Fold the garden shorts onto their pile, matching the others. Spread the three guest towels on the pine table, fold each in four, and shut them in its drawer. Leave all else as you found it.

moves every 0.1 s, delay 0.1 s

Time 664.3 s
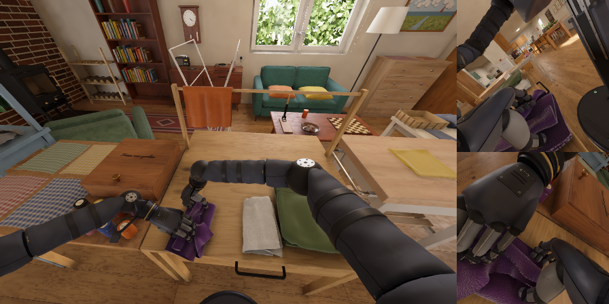C542 R469649333530595492409531525062t515507624i521585625m504584625r487584622l472587609e552576311 L460649302535593491410536525060t515490624i521416625m504415626r487416622l472414609e374587260 E500541

Rt500502500 Lt500502500
hold
hold
hold
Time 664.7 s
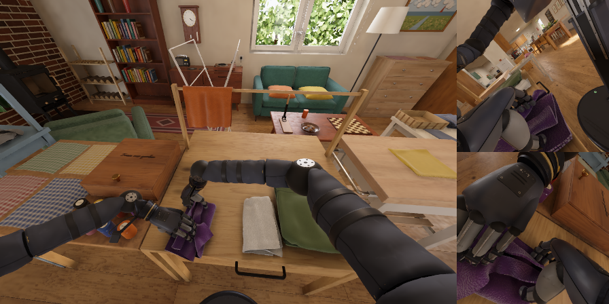C542 R469649333530595492409531525060t515509624i521585625m504585625r487585622l473587609e552576311 L460649302535593491410536525061t515491624i521416626m504415625r487415622l473413609e375587260 E500541

hold
hold
Lt500500501
hold
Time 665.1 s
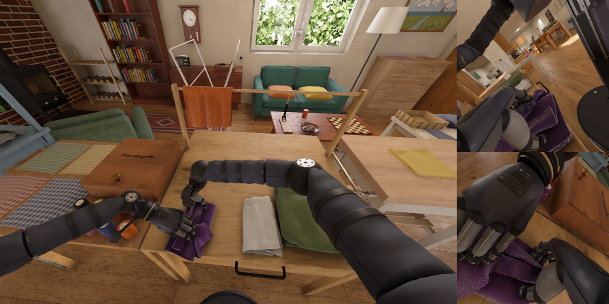C542 R469649333530595492409531525060t515509624i521585625m504585625r487585622l473587609e552576311 L460649302535593491410536525060t515491625i521416626m504415625r487415622l473413609e375587260 E500541

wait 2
Lt500499500m500501500r500505500l500505500
R500499500500500501500 L500499499500500501500t501493500i500503500m500502500
R501497500500500503500 L501497499500500503500t501487498i500506499m500504499
R501496500501500505500 L501496499501500504500t501487498i500507499m500504499r500502500l500502500
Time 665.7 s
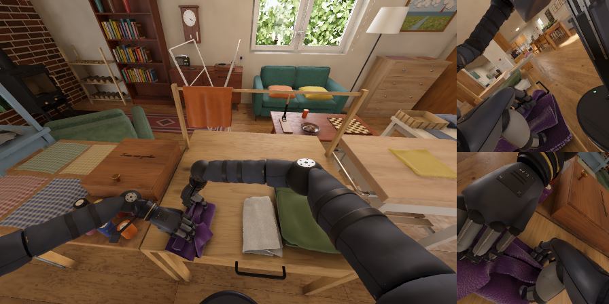C542 R470649333528596492408529525060t515509624i521585625m504585625r487585622l473587609e553576311 L460649302533594491409534525052t515485625i521419626m504417625r487420622l473418609e374586260 E500541

R502496500502500505500 L501496499502500505500t500505500i500498500m500499500r500496500l500499500
R502497499501500505500 L501497499501500505500t499511501i500494501r500495500l500495500
R502497499501500504500 L501497498501500504500
R501497500501500504500e508497501 L500498498501500504500i500498500
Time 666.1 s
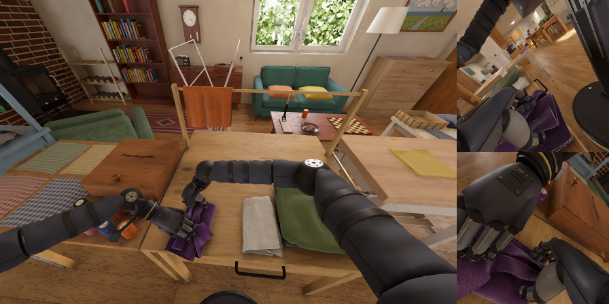C542 R470647333521598494406522526060t515509624i521585625m504585625r487585622l473587609e558577311 L459648302526596493407527526058t515489625i521416626m504416625r487416622l473414609e374584261 E500541

R501497500501500505500 L500499498501500505500m500499500
R502498499501500506500 L500499498502500505500
R503499498502500506500 L500499497502500505500
R504498498502500505500 L500500496502500506500
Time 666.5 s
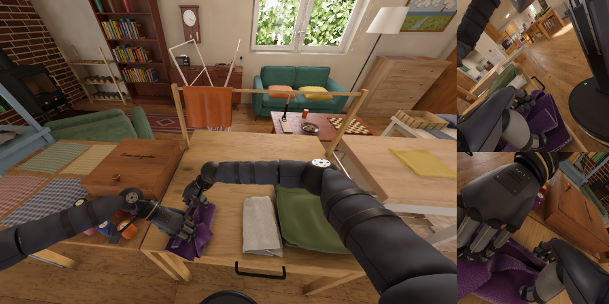C542 R470646333514599496405515526060t515509624i521585625m504585625r487585622l473587609e561577311 L459647301520598495406521526060t515491625i521416626m504416625r487416622l473413609e373583261 E500541

R504498498501500505500 L500500496501500506500
R503499498501500506500 L500500496501500506500
R502500498502500506500 L500499497502500506500
R502499498501500505500 L500499498502500505500
